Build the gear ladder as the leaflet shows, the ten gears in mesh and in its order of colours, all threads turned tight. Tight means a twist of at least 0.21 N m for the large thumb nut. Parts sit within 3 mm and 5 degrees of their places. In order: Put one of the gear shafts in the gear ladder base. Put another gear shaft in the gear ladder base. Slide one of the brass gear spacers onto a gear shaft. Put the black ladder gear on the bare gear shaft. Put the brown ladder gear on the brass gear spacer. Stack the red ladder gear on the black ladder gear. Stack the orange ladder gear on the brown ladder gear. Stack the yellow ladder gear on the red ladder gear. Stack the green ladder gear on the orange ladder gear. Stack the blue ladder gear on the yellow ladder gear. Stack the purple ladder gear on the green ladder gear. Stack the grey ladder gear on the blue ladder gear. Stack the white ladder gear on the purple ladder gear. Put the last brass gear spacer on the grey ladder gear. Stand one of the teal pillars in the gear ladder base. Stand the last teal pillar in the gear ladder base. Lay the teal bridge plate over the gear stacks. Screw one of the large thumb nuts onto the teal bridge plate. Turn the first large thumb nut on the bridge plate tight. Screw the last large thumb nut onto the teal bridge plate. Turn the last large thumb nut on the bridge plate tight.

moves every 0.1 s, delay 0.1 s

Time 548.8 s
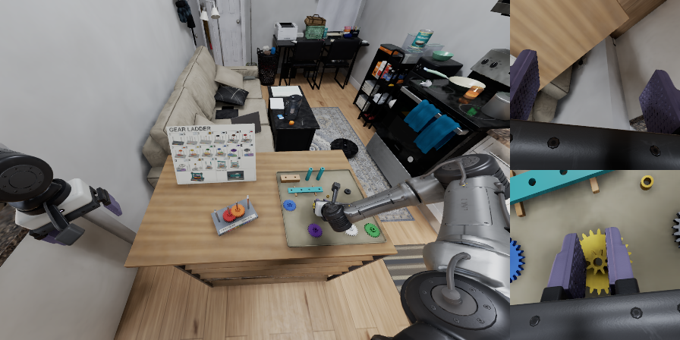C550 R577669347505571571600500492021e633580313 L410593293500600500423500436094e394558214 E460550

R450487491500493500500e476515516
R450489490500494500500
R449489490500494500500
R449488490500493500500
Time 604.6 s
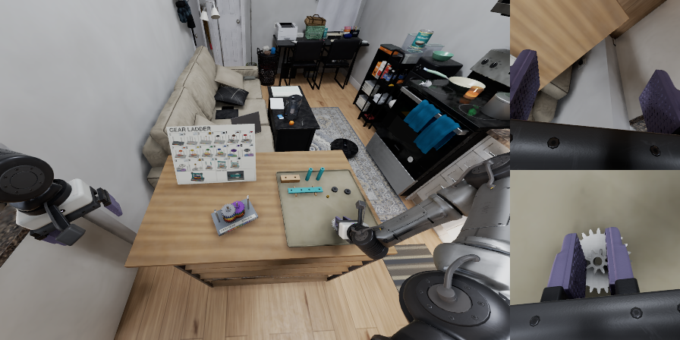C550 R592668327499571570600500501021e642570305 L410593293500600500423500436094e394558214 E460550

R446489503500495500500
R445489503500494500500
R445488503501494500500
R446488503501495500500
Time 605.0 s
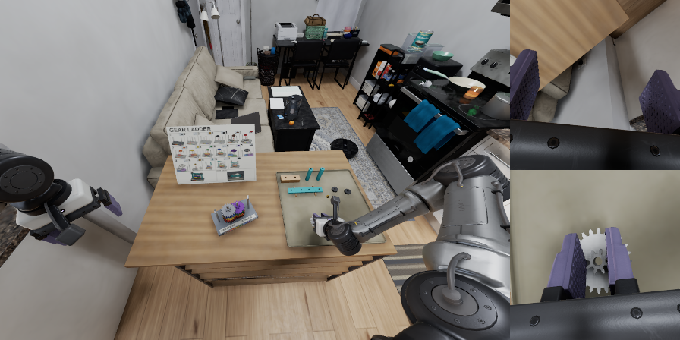C550 R568663328494571570600499510021e635580312 L410593293500600500423500436094e394558214 E460550

R445488503500495501500e468520523
R445489503500495501500
R446488503500495500500
R446489503500495500500
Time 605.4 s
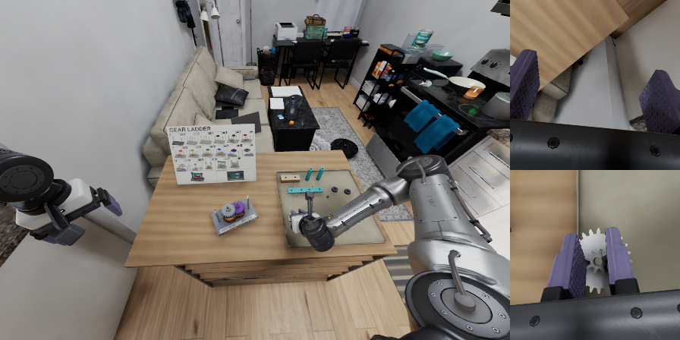C550 R544658329488571570599500517021e621589322 L410593293500600500423500436094e394558214 E460550

R445488503500494500500
R445488503500494500500
R445488503500495500500
R446489503500495500500
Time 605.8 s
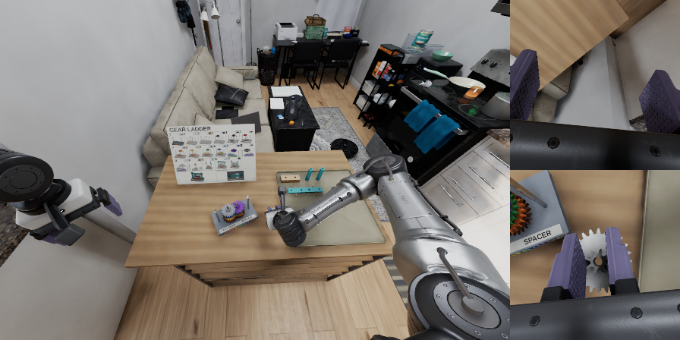C550 R520653331483571568597499525021e602596330 L410593293500600500423500436094e394558214 E460550

R446489502500495501500e453503511
R449489502500495501500
R455490503500495500500
R467493502500496500500
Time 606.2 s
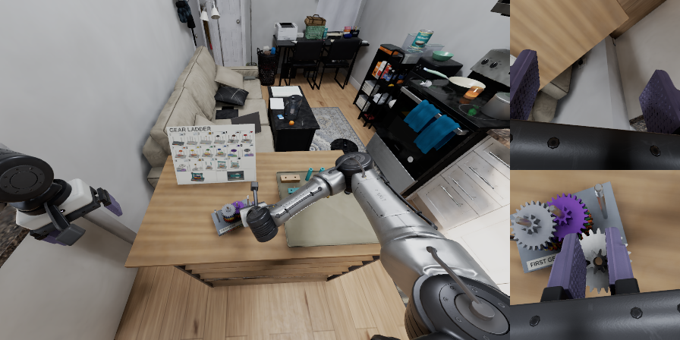C550 R499649332478571567595500531021e582598335 L410593293500600500423500436094e394558214 E460550

R480495501
R491498500
hold
hold
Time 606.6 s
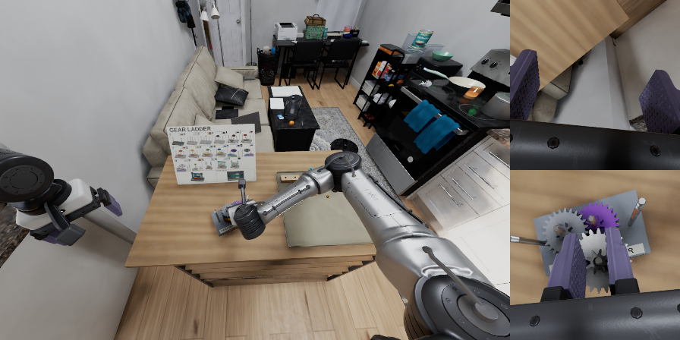C550 R489646333476571566594500535021e573598336 L410593293500600500423500436094e394558214 E460550

hold
R497499508
R492499517
R489500524
R489501524
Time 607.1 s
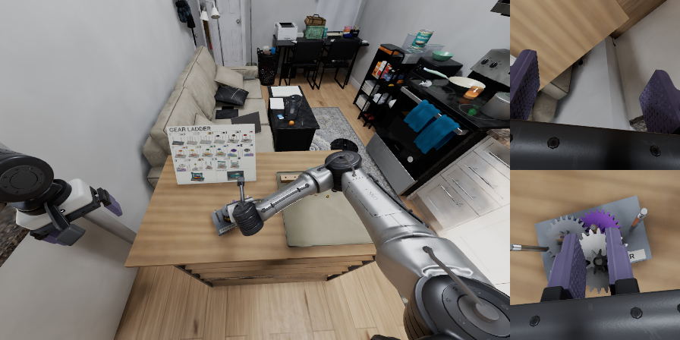C550 R488646336476571566594500535021e573598336 L410593293500600500423500436094e394558214 E460550

R493504516
R498506506
R500507500
R500506500
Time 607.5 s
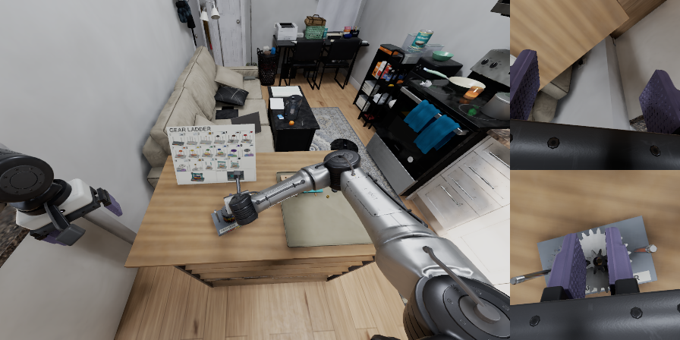C550 R484648343476571566594500535021e572597336 L410593293500600500423500436094e394558214 E460550

R500503500
hold
hold
hold
R500505500500501500500
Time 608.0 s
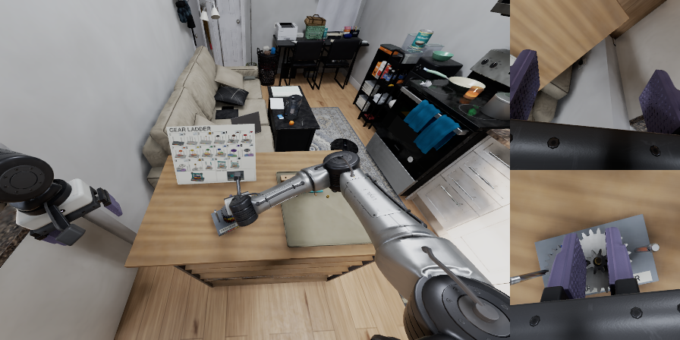C550 R484649343476571566594500535021e572598336 L410593293500600500423500436094e394558214 E460550

R500510500
R500511500
R500509500
R500507500
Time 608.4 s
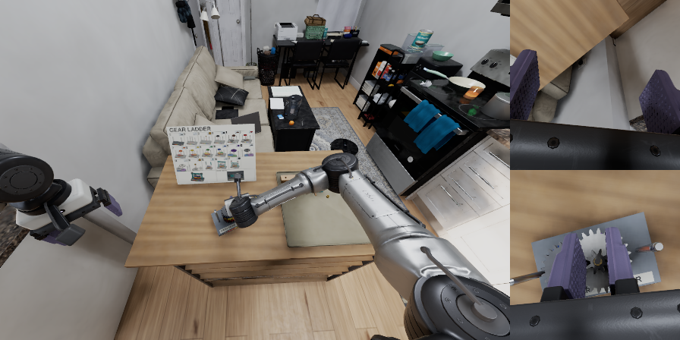C550 R484653343476571567594500534021e571600335 L410593293500600500423500436094e394558214 E460550

R499506500
R500504500
hold
hold
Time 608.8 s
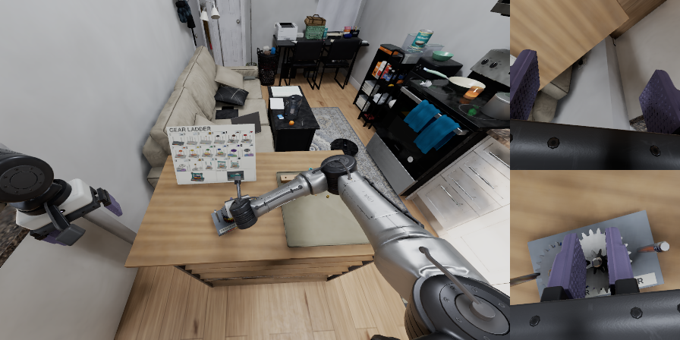C550 R484655343476571566594500534021e571601335 L410593293500600500423500436094e394558214 E460550

hold
R500500500500500500510
hold
hold
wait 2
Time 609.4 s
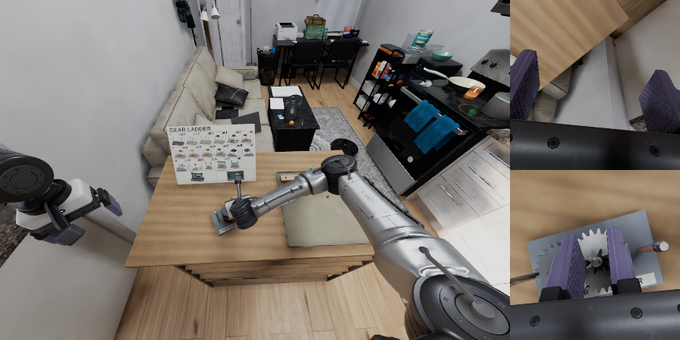C550 R484655343476571566594500534028e571601335 L410593293500600500423500436094e394558214 E460550

hold
R500498500
R499492500
R501486500
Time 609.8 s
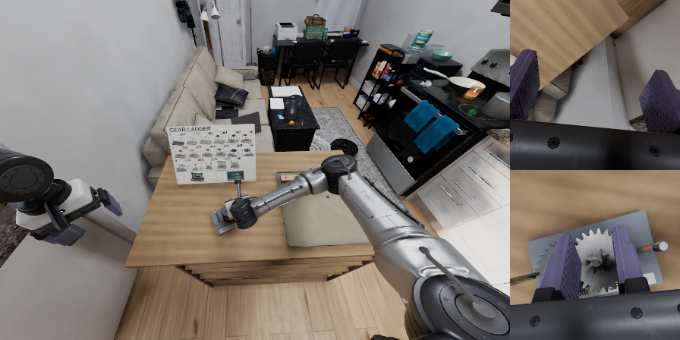C550 R485655343476571566594500534031e571601335 L410593293500600500423500436094e394558214 E460550

R507485498
R517488496
R532493494
R544497493500499500505
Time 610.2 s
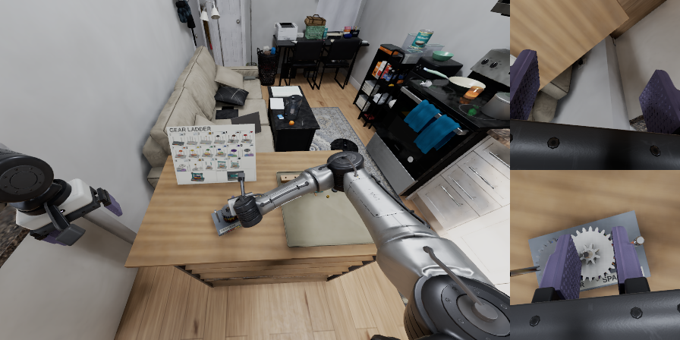C550 R490649342476571566594500534031e575598336 L410593293500600500423500436094e394558214 E460550

R550501496
R551504500
R551507505
R550509508
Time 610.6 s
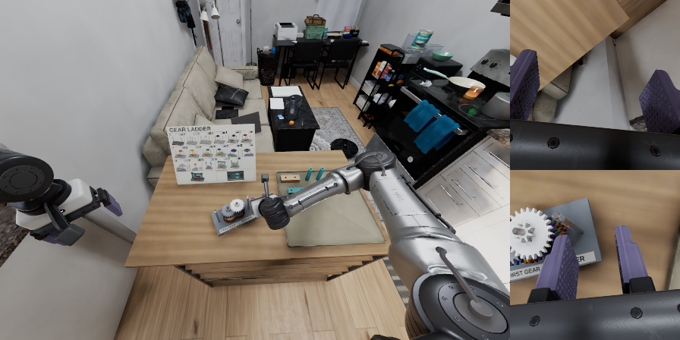C550 R511650341475571566594500535036e595594333 L410593293500600500423500436094e394558214 E460550

R549511511500499500500
R548512514
R548513516
R548512517
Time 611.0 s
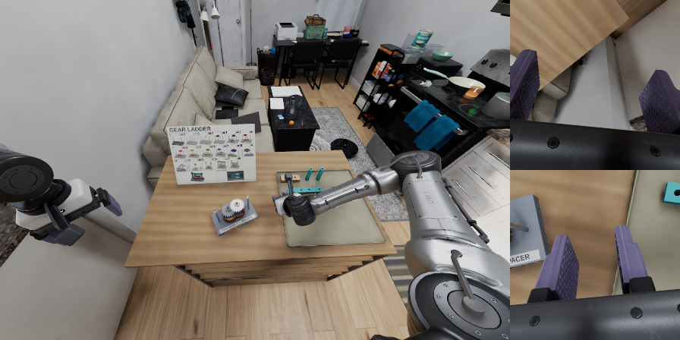C550 R533654346475571566593500536036e616588325 L410593293500600500423500436094e394558214 E460550

R548513516
R547513516500499500500
R547513516
R548513516
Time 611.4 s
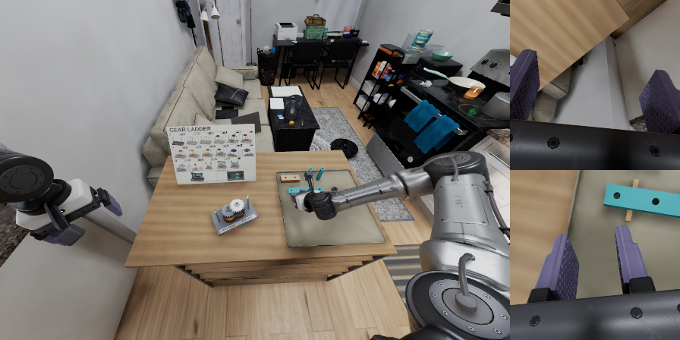C550 R553660353474571566593500536036e630580317 L410593293500600500423500436094e394558214 E460550

R547512516
R547512516500499500500
R547513516
R546513516
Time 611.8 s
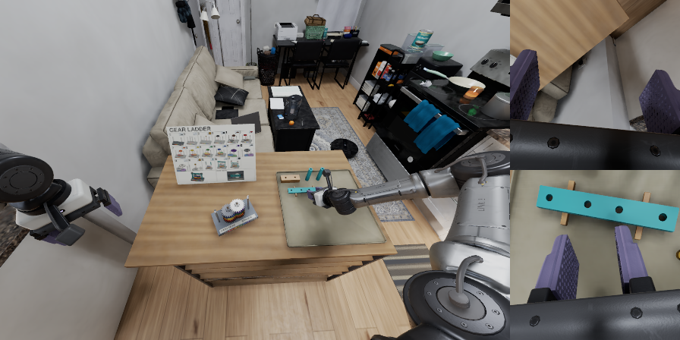C550 R572665359474571566593500537036e638573310 L410593293500600500423500436094e394558214 E460550

R543512515
R539510513
R528507509
R516505505
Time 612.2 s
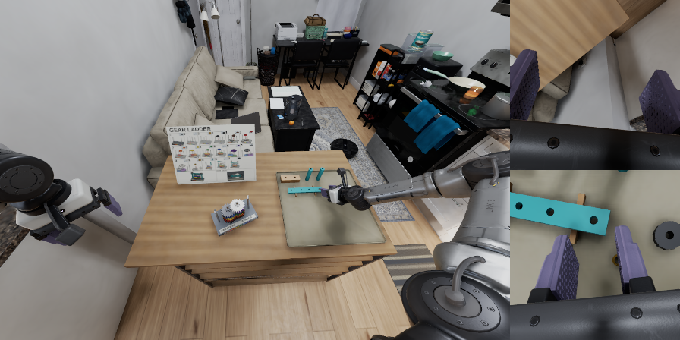C550 R592670366473571565593500537036e640570307 L410593293500600500423500436094e394558214 E460550

R507502502
hold
hold
hold
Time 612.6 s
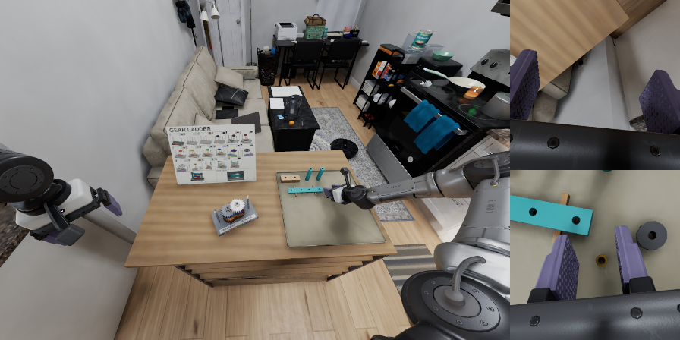C550 R595671367473571566593500537036e641570306 L410593293500600500423500436094e394558214 E460550

R499506501500499500486
R499512501
R499515500
R500514499
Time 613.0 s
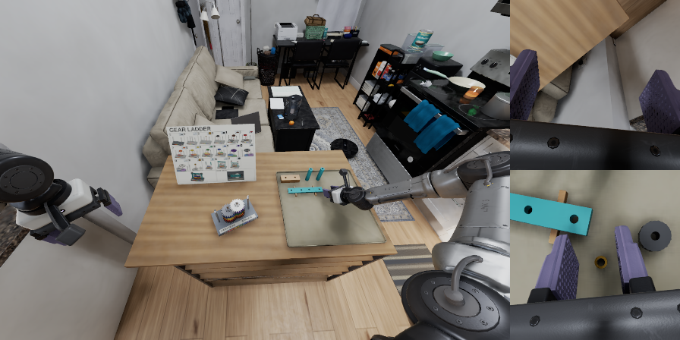C550 R595675367473571565592500538032e640572308 L410593293500600500423500436094e394558214 E460550

R501512500
R500509500
R500505500
hold
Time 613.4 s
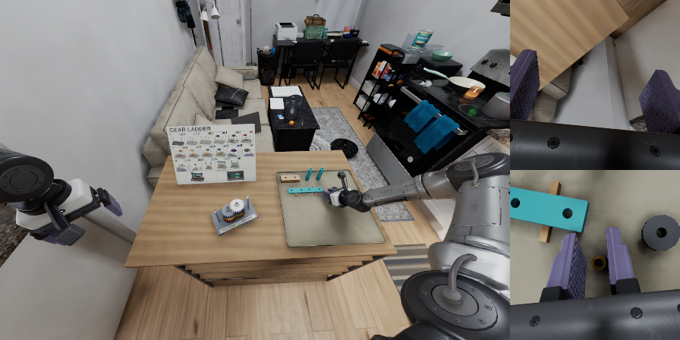C550 R595679367473571565592500538022e638575310 L410593293500600500423500436094e394558214 E460550

hold
R500500500500500499478
hold
hold
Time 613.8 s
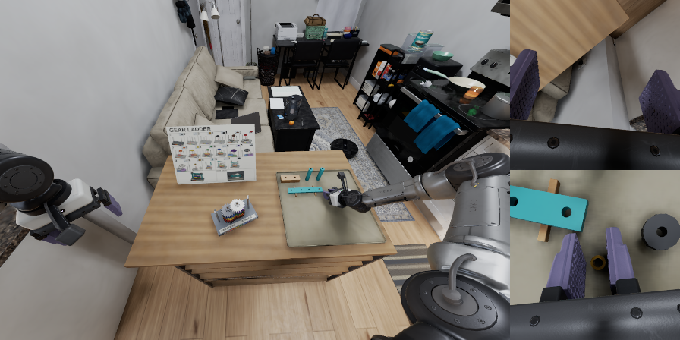C550 R595680367473571565592500538022e637576310 L410593293500600500423500436094e394558214 E460550

hold
hold
hold
R500498500
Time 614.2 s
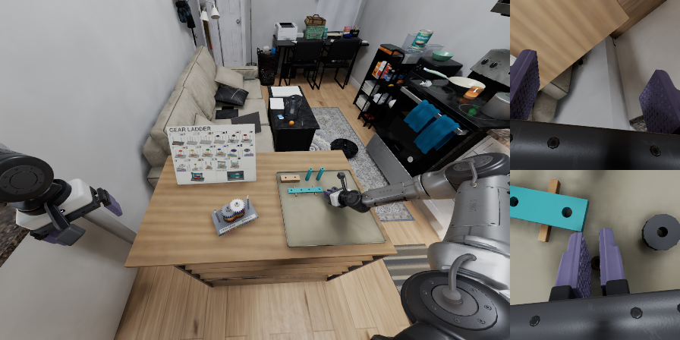C550 R595680367473571565592500538012e637576310 L410593293500600500423500436094e394558214 E460550

R499493500
R496487499
R483483494
R469482489
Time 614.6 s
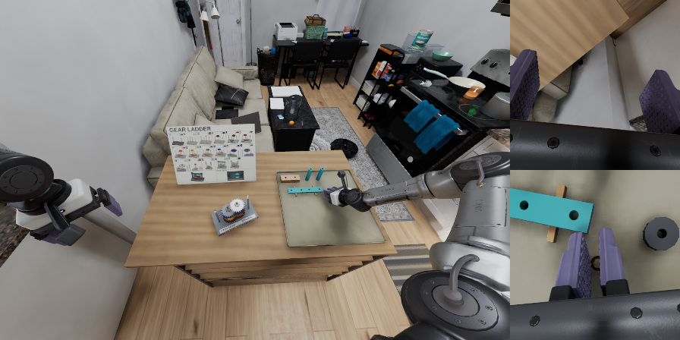C550 R594676366474571565592499538012e638574309 L410593293500600500423500436094e394558214 E460550

R458485486500499501500
R453488484
R451490483500499500500
R452490483
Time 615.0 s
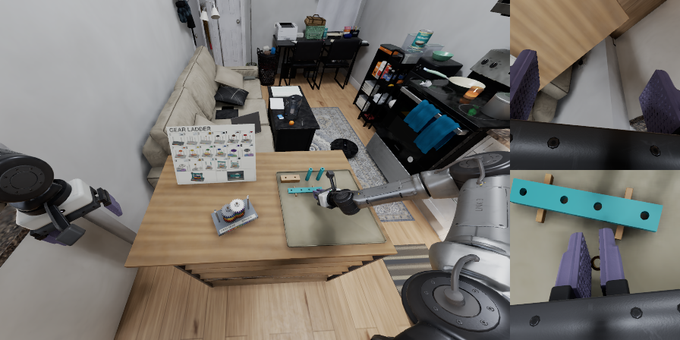C550 R575669360472571565592500539012e638574310 L410593293500600500423500436094e394558214 E460550

R451489484500499500500
R452489484e481512517
R452489484500499500500
R451488484
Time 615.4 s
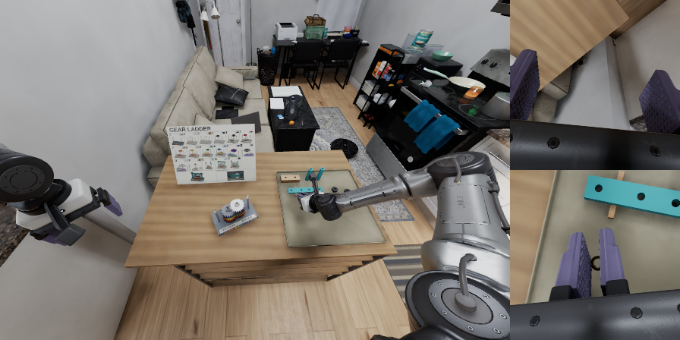C550 R554665353472571565592500540012e631579315 L410593293500600500423500436094e394558214 E460550

R451490482500499500500
R452490483
R452489484500499500500
R452489484
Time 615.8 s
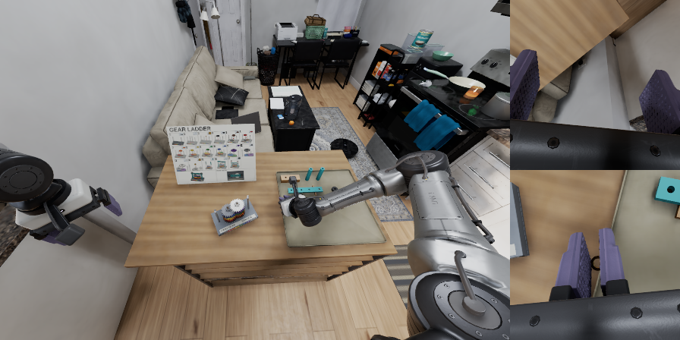C550 R535660346471571565591499541012e619586324 L410593293500600500423500436094e394558214 E460550

R452489483500499501500e458512518
R452489483e455512516
R452489484500499500500
R452490483
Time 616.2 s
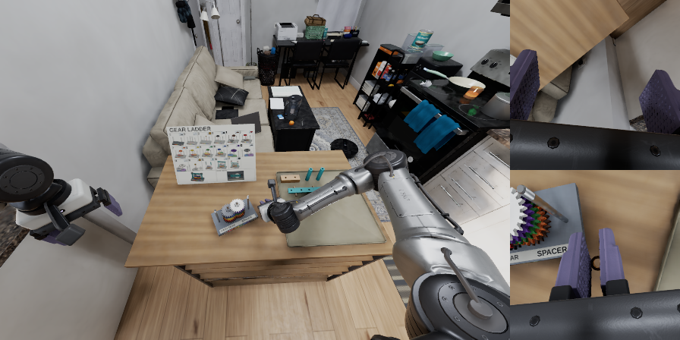C550 R512655338470571564591500542012e601593331 L410593293500600500423500436094e394558214 E460550

R452489483500499500500
R453489483
R456490485500499500500
R461491487
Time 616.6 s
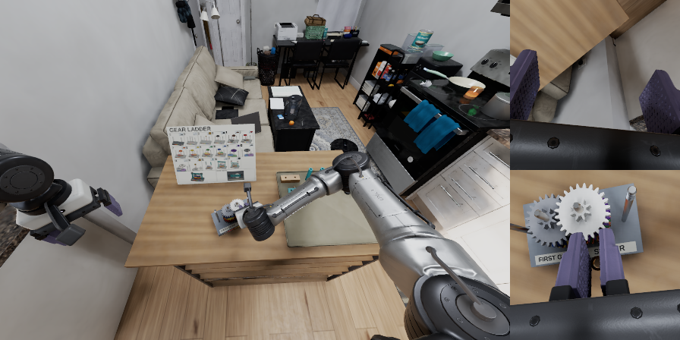C550 R491650331469571564590500543012e580598335 L410593293500600500423500436094e394558214 E460550

R473494491
R484496494
R493498497
hold
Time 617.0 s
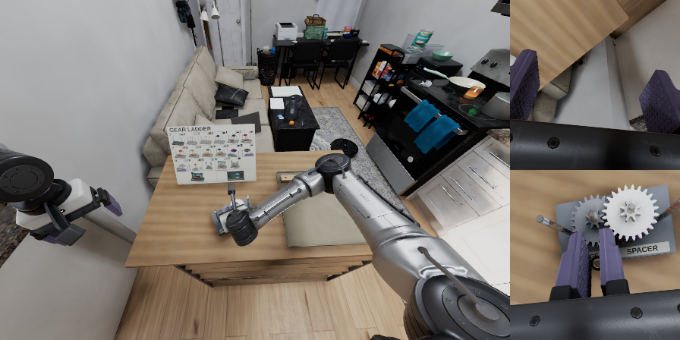C550 R480648328469571563590500544012e566600335 L410593293500600500423500436094e394558214 E460550

hold
hold
R496500509
R491501518e498493503
R488501525
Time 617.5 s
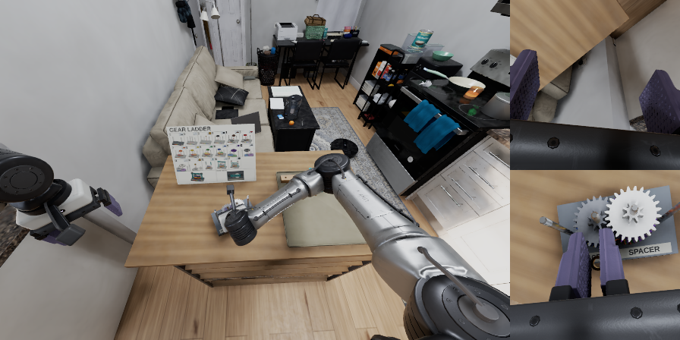C550 R479648329469571563590500544012e566600335 L410593293500600500423500436094e394558214 E460550

R488502526500499500500
R492504517
R497507507
R500508501
